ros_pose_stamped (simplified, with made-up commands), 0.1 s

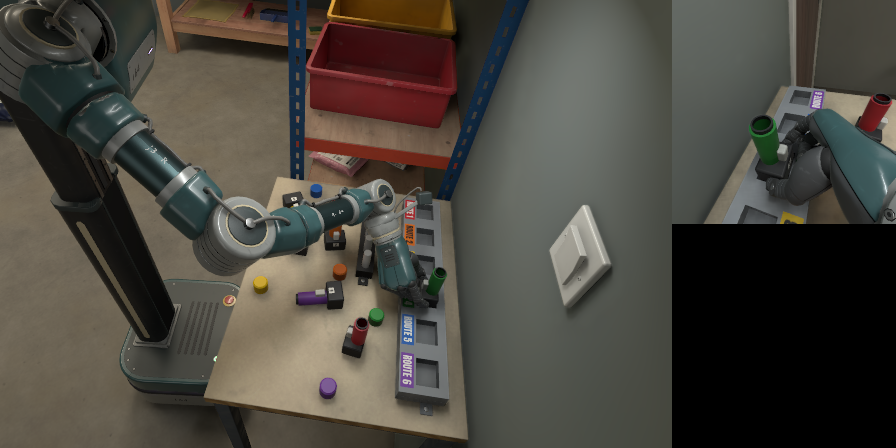R 666 -210 58, 63 -7 -77, -11 -99 0, 28, tips 15 16 124, 15 73 125, 6 45 63, -10 43 56, -22 42 50. Base. Camera 442 -678 786, 4 66 -75, 100 2 7
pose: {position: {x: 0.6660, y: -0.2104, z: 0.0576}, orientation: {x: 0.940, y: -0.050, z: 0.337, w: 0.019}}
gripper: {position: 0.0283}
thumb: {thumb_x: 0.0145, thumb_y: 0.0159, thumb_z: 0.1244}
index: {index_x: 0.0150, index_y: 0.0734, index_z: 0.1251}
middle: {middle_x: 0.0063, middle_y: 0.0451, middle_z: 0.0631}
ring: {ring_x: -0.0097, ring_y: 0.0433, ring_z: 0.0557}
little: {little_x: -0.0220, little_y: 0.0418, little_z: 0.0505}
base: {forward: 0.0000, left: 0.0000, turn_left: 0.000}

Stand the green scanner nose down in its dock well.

pose: {position: {x: 0.6659, y: -0.2103, z: 0.0538}, orientation: {x: 0.940, y: -0.050, z: 0.338, w: 0.019}}
gripper: {position: 0.0133}
thumb: {thumb_x: 0.0172, thumb_y: 0.0458, thumb_z: 0.1172}
index: {index_x: 0.0189, index_y: 0.0446, index_z: 0.1162}
middle: {middle_x: 0.0063, middle_y: 0.0444, middle_z: 0.0627}
ring: {ring_x: -0.0098, ring_y: 0.0435, ring_z: 0.0555}
little: {little_x: -0.0216, little_y: 0.0418, little_z: 0.0504}
